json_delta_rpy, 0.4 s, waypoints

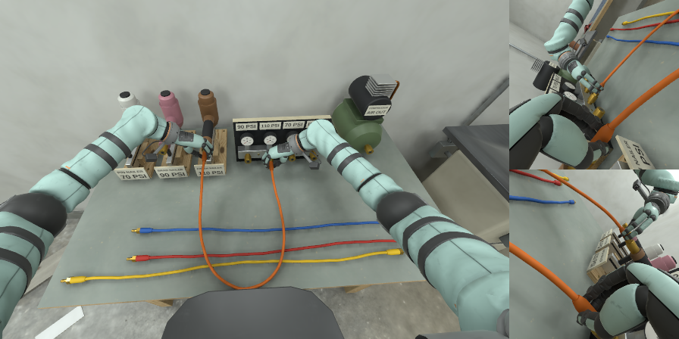R 560 -91 75, 16 16 -97, 5 98 17, 9, tips 14 30 103, 20 51 106, 6 52 105. L 558 135 139, 17 -16 -97, -4 98 -17, 9, tips 12 -31 103, 20 -52 106, 6 -53 106. Base. Head -3 49. Camera 92 -4 642, 62 -3 -78, -5 -100 0

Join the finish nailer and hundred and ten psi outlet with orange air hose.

{"right": {"position": {"x": -4.5, "y": -0.7, "z": -2.2}, "rotation": {"roll": 0.0, "pitch": 0.0, "yaw": -0.1}, "grip": 0.00, "thumb": {"thumb_x": 6.2, "thumb_y": 40.7, "thumb_z": -28.2}, "index": {"index_x": -5.0, "index_y": -26.3, "index_z": -13.4}, "middle": {"middle_x": -2.7, "middle_y": -22.4, "middle_z": -13.1}}, "left": {"position": {"x": -3.6, "y": 0.8, "z": -0.1}, "rotation": {"roll": -0.1, "pitch": 0.0, "yaw": 0.2}, "grip": 0.00, "thumb": {"thumb_x": 7.5, "thumb_y": -39.8, "thumb_z": -27.6}, "index": {"index_x": -4.1, "index_y": 26.4, "index_z": -13.3}, "middle": {"middle_x": -2.8, "middle_y": 26.6, "middle_z": -15.6}}, "base": {"forward": -0.7, "left": 0.0, "turn_left": 0.0}, "head": {"pan": 0.1, "tilt": 0.0}}
